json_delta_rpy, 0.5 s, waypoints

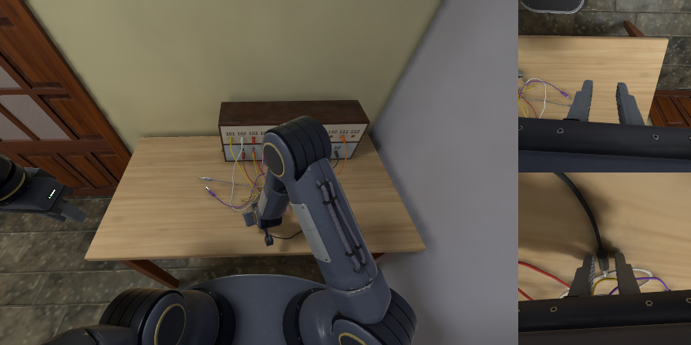R 425 18 18, 46 19 -87, -39 92 0, 25. L 238 389 382, 10 -1 -99, 4 100 0, 29. Base. Head 0 52. Camera 47 2 773, 61 0 -79, 0 -100 0

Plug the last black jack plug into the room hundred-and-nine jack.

{"right": {"position": {"x": -0.1, "y": -0.1, "z": 0.1}, "rotation": {"roll": 0.1, "pitch": 0.0, "yaw": 0.2}, "grip": 0.17}, "left": {"position": {"x": -0.1, "y": 0.2, "z": 0.0}, "rotation": {"roll": -0.1, "pitch": 0.0, "yaw": 0.0}}, "base": {"forward": 0.0, "left": 0.1, "turn_left": 0.0}}
